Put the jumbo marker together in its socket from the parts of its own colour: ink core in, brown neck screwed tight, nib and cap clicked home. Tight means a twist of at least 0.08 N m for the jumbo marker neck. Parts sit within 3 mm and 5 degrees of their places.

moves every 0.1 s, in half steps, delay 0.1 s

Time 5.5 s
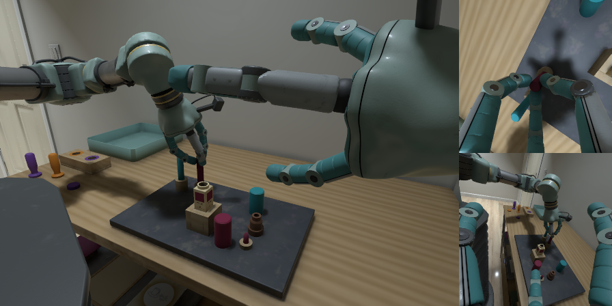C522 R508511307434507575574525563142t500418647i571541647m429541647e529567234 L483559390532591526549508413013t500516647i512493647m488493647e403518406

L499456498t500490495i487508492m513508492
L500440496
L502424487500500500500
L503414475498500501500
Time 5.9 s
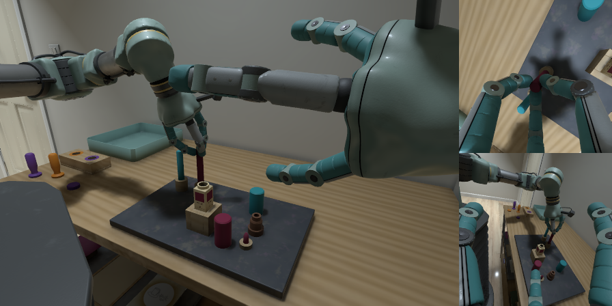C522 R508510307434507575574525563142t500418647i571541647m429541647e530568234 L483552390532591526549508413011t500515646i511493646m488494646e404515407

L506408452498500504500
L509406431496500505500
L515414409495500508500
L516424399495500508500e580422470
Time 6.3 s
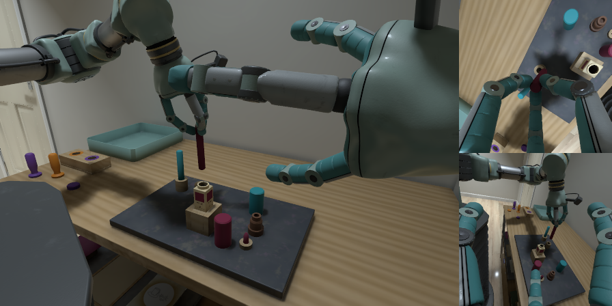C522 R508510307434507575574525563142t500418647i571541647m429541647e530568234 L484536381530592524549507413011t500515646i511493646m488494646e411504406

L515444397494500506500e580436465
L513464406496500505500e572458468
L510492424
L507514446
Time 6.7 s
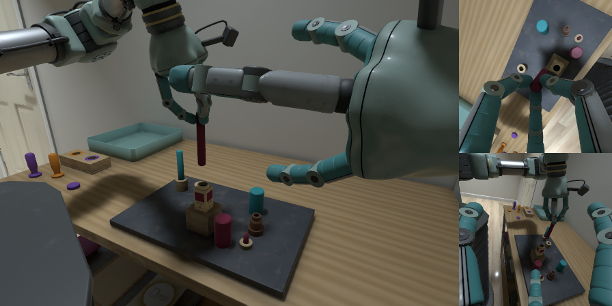C522 R508511307434507575574525563142t500418647i571541647m429541647e530568234 L487527364526594522548507413011t500515646i511493646m488494646e424493400

L503524470498500501500e523506491
L499524487e508508498
L497514495e500502500
hold
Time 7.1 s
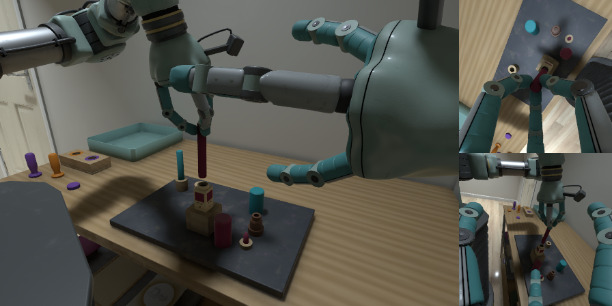C522 R508510307434507575574525563142t500418647i571541647m429541647e530568234 L488531359525594521549507413011t500515646i511493646m488494646e430493398

L497500499
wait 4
L498498501
hold
hold
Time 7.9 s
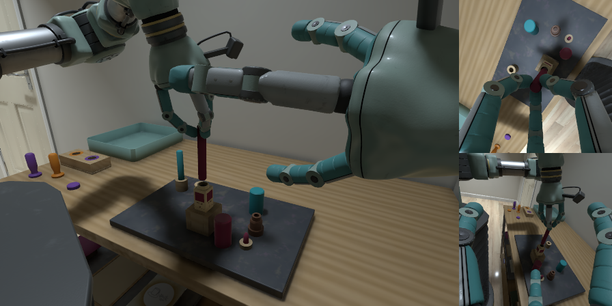C522 R508511307434507575574525563142t500418647i571541647m429541647e530568234 L488532359526594521548506413011t500515646i511493646m488494646e429493398

Lt500490495i489508493m512508493
L497498499
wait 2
L496500500499500498500
L497504502498500497500
L497510502
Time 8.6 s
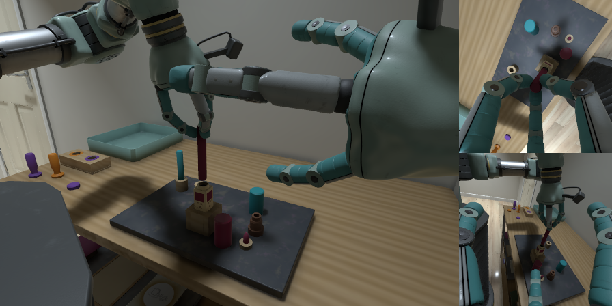C522 R508511307434507575574525563142t500418647i571541647m429541647e530568234 L488532359526594521548506413011t500515646i511494646m488494646e429493398

L498516501
L497526499
L497540499
L497558499
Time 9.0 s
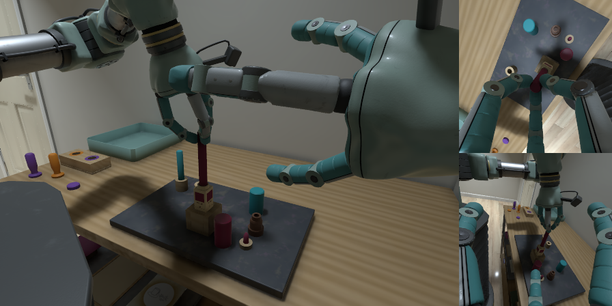C522 R508511307434507575574525563142t500418647i571541647m429541647e530568234 L488536359527594520549505413011t500515646i511494646m488494646e428496399

L499570498
L499574498
L497568499
L497556499
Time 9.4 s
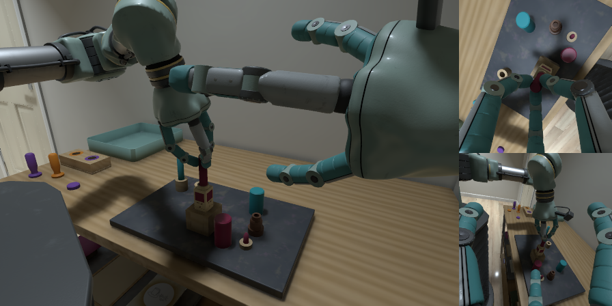C522 R508511307434507575574525563142t500418647i571541647m429541647e530568234 L488548359527594520549505413011t500515646i511494646m488494646e428503400

L497540499
L497526499
L499516498
hold
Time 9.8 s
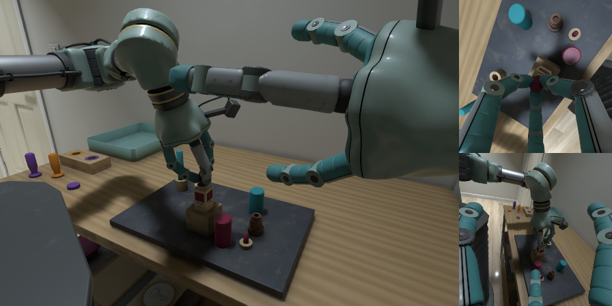C522 R508511307434507575574525563142t500418647i571541647m429541647e530568234 L488555359527594520549505413011t500515646i511494646m488494646e428509400

hold
L497500499m510508494
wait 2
L497498499t500494497i494504497m505504497
L497496499t500499500i499500500m500500501e500508500
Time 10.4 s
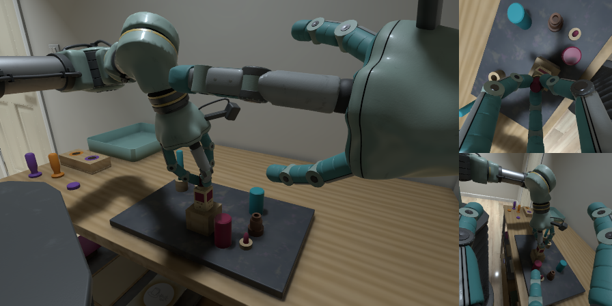C522 R508511307434507575574525563142t500418647i571541647m429541647e530568234 L488556359527594520548505413011t500515646i511494646m489494646e428510401

L497490499t500501500i501499500m499499500
L499480498497498499500t500503500i502499500m498499500
L500460500497494499500t500504499i503499499m497498499
L504444500495486499500t500508500i508495500m492496500
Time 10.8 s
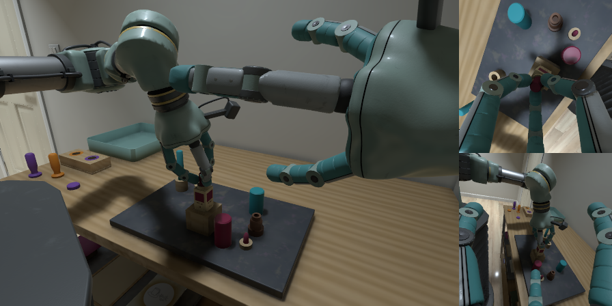C522 R508511307434507575574525563142t500418647i571541647m429541647e530568234 L488555359527594520549504413016t500517646i513493647m487493646e428510400

L516446495490472499500t500515500i515491500m485492500
L533458492483456499500t500514501i515491501m485491501
L545482489478440499500i511494500e546496476
L553500491474428500500t500504500e550512474
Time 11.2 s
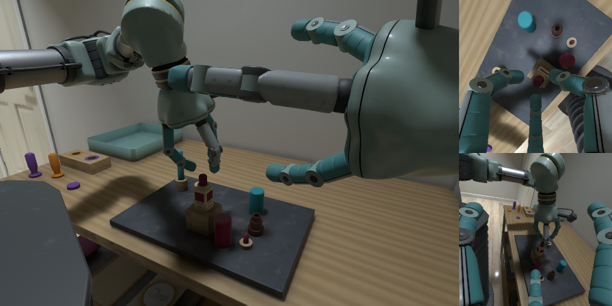C522 R508510307434507575574525563142t500418647i571541647m429541647e530568234 L491547359525595518561499421044t500531646i525485647m475486646e431505399

L552516489474418500500e546516476
Re499496498 L550520490472412501500e545522475
L544528492475410501500e542520477
L541534491477410505500e538524477
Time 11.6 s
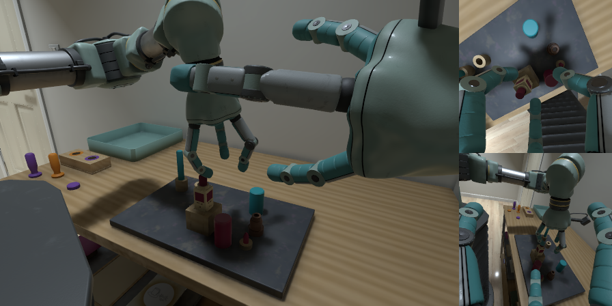C522 R508510307434507575574525563142t500418647i571541647m429541647e529567234 L500548357517598512590490457054t500535646i531482646m470482647e439507395

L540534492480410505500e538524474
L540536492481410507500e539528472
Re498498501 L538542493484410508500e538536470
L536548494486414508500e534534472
